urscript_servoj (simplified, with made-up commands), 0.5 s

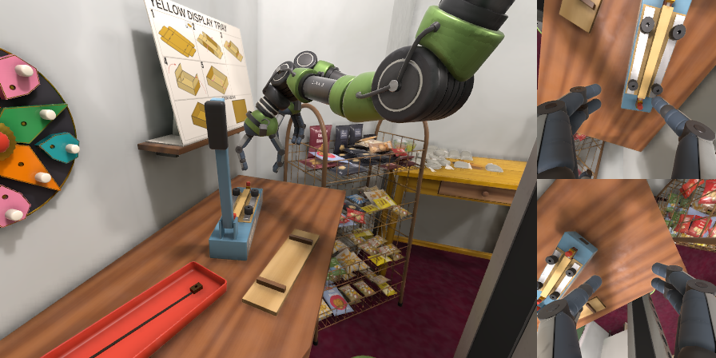R joints 14 4 105 39 -95 114, 503 -253 197, 0 0 -100, -48 -88 0, 69, tips 0 -44 145, 12 43 147, -12 42 147. L joints -41 20 77 -36 -77 -116, 533 -92 156, 1 0 -100, 94 34 1, 70, tips 0 44 146, 12 -42 146, -12 -43 147. Torso joints 826. Base. Camera 274 569 382, 31 -88 -35, -94 -34 2
right: servoj([0.2363, 0.0628, 1.8399, 0.6741, -1.6590, 1.9833])
right: rq_move(116)
right: set_thumb([0.000, -0.044, 0.145])
right: set_index([0.012, 0.043, 0.147])
right: set_middle([-0.012, 0.042, 0.147])
left: servoj([-0.7205, 0.3497, 1.3354, -0.6214, -1.3411, -2.0326])
left: rq_move(114)
left: set_thumb([0.000, 0.044, 0.146])
left: set_index([0.012, -0.042, 0.146])
left: set_middle([-0.012, -0.043, 0.147])
set_torso([0.826])
set_base([0.000, 0.000, 0.0000])

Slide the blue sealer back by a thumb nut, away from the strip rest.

right: servoj([0.2359, 0.0648, 1.8361, 0.6735, -1.6591, 1.9833])
right: rq_move(115)
right: set_middle([-0.012, 0.043, 0.147])
left: servoj([-0.7619, 0.3070, 1.5907, -0.6119, -1.5458, -2.1274])
left: rq_move(113)
left: set_index([0.012, -0.043, 0.146])
left: set_middle([-0.012, -0.043, 0.146])
set_base([0.000, 0.000, -0.0001])
